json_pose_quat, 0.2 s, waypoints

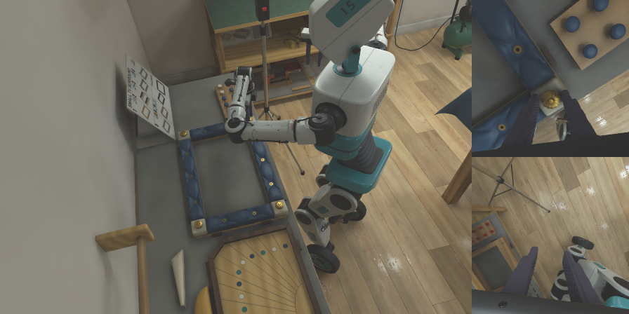R 332 -307 178, 0 0 -100, -98 -19 -1, 44. L 478 70 61, 0 0 -100, 35 -94 0, 40. Base. Camera -253 1059 1242, 42 -49 -76, -83 -55 -10
{"right": {"position": [0.332, -0.307, 0.178], "rotation": [0.003, -0.771, 0.636, -0.001], "gripper": 0.044}, "left": {"position": [0.478, 0.070, 0.061], "rotation": [0.001, -0.984, -0.176, 0.001], "gripper": 0.040}, "base": [0.000, 0.000, 0.000]}

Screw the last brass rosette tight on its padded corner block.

{"left": {"rotation": [0.001, -0.985, -0.175, 0.001], "gripper": 0.000}}
